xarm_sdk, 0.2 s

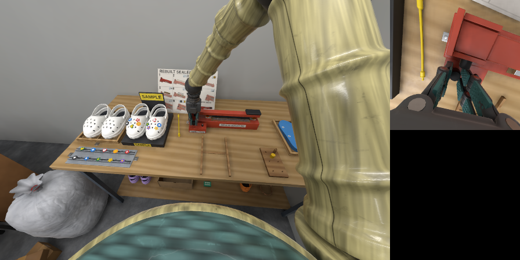R 737 58 79, 0 0 -100, 1 -100 0, 21. Base. Camera 131 6 610, 70 5 -71, 7 -100 0
arm.set_servo_cartesian([737.3, 58.2, 79.0, -179.8, 0.2, 0.4])
arm.set_gripper_position(157)
base.move(0.0, 0.0, 0.0)

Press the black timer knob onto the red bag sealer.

arm.set_servo_cartesian([737.4, 58.0, 73.8, -179.8, 0.2, 0.4])
arm.set_gripper_position(1)
